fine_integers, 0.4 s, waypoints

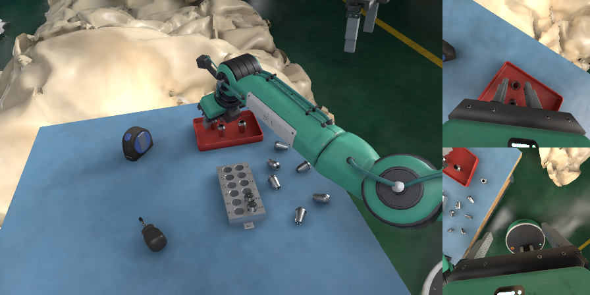R 603 27 219, 0 0 -100, 0 -100 0, 110. L 867 233 31, 53 -19 -83, -35 -94 0, 35. Camera 388 816 545, 49 -61 -62, -82 -57 -7
60255,2699,21948,31396,5,-29,11000,86710,23261,3091,28621,-5197,8864,3549

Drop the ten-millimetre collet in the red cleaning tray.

60251,2719,21946,31405,6,-16,11000,86687,23410,3075,28620,-5173,8893,3549
